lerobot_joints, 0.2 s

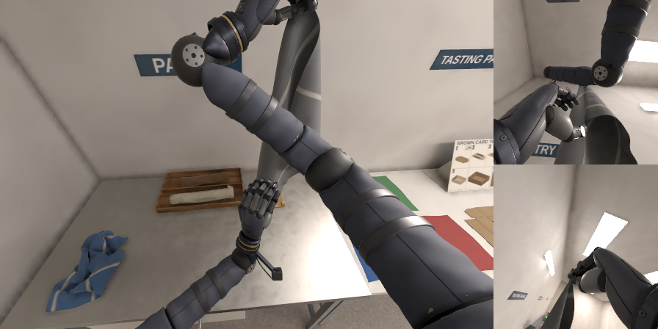R joints 82 -2 -51 81 -73 -108 30, 572 -150 1646, 36 -92 -18, 6 -17 98, 0, tips 13 48 122, 23 51 126, 4 49 125, -13 47 122, -27 49 109. L joints 19 3 -57 81 26 66 -11, 463 -113 1277, 66 -60 45, 28 -35 -89, 45, tips 15 -17 124, 21 -77 125, 4 -77 125, -13 -77 121, -27 -79 109. Torso joints 929. Base. Head -6 40. Camera 135 -8 1650, 76 -7 -64, -10 -100 0
{"right_j1.pos": 82.3, "right_j2.pos": -2.1, "right_j3.pos": -51.1, "right_j4.pos": 81.1, "right_j5.pos": -72.9, "right_j6.pos": -107.9, "right_j7.pos": 29.9, "right_grip.pos": 0, "right_thumb_x.pos": 13.1, "right_thumb_y.pos": 48.3, "right_thumb_z.pos": 122.5, "right_index_x.pos": 23.1, "right_index_y.pos": 50.6, "right_index_z.pos": 125.8, "right_middle_x.pos": 3.9, "right_middle_y.pos": 49.4, "right_middle_z.pos": 125.3, "right_ring_x.pos": -12.7, "right_ring_y.pos": 47.2, "right_ring_z.pos": 121.9, "right_little_x.pos": -27.3, "right_little_y.pos": 49.3, "right_little_z.pos": 108.7, "left_j1.pos": 19.2, "left_j2.pos": 3.2, "left_j3.pos": -56.6, "left_j4.pos": 80.7, "left_j5.pos": 26.1, "left_j6.pos": 65.7, "left_j7.pos": -11.1, "left_grip.pos": 47, "left_thumb_x.pos": 14.5, "left_thumb_y.pos": -16.8, "left_thumb_z.pos": 124.5, "left_index_x.pos": 21.1, "left_index_y.pos": -76.5, "left_index_z.pos": 125.3, "left_middle_x.pos": 3.8, "left_middle_y.pos": -76.8, "left_middle_z.pos": 125.3, "left_ring_x.pos": -12.5, "left_ring_y.pos": -77.1, "left_ring_z.pos": 121.2, "left_little_x.pos": -27.3, "left_little_y.pos": -79.1, "left_little_z.pos": 109.4, "t1.pos": 928.8, "forward.pos": 0.0, "left.pos": 0.0, "turn_left.pos": 0.0, "pan.pos": -5.6, "tilt.pos": 40.0}

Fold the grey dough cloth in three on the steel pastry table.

{"right_j1.pos": 82.9, "right_j2.pos": -2.3, "right_j3.pos": -50.9, "right_j4.pos": 81.0, "right_j5.pos": -72.8, "right_j6.pos": -107.8, "right_j7.pos": 29.5, "right_grip.pos": 0, "right_thumb_x.pos": 18.5, "right_thumb_y.pos": 72.4, "right_thumb_z.pos": 110.3, "right_index_x.pos": 18.8, "right_index_y.pos": 32.3, "right_index_z.pos": 118.0, "right_middle_x.pos": 4.5, "right_middle_y.pos": 41.8, "right_middle_z.pos": 120.9, "right_ring_x.pos": -12.7, "right_ring_y.pos": 47.8, "right_ring_z.pos": 121.8, "right_little_x.pos": -27.3, "right_little_y.pos": 49.2, "right_little_z.pos": 108.7, "left_j1.pos": 20.8, "left_j2.pos": 2.2, "left_j3.pos": -56.8, "left_j4.pos": 79.2, "left_j5.pos": 24.1, "left_j6.pos": 66.2, "left_j7.pos": -12.7, "left_grip.pos": 47, "left_thumb_x.pos": 14.7, "left_thumb_y.pos": -16.6, "left_thumb_z.pos": 124.5, "left_index_x.pos": 21.0, "left_index_y.pos": -76.6, "left_index_z.pos": 125.2, "left_middle_x.pos": 3.8, "left_middle_y.pos": -76.4, "left_middle_z.pos": 125.2, "left_ring_x.pos": -12.5, "left_ring_y.pos": -77.3, "left_ring_z.pos": 121.2, "left_little_x.pos": -27.2, "left_little_y.pos": -78.9, "left_little_z.pos": 109.4, "t1.pos": 928.8, "forward.pos": 0.2, "left.pos": 0.0, "turn_left.pos": 0.0, "pan.pos": -5.6, "tilt.pos": 40.0}
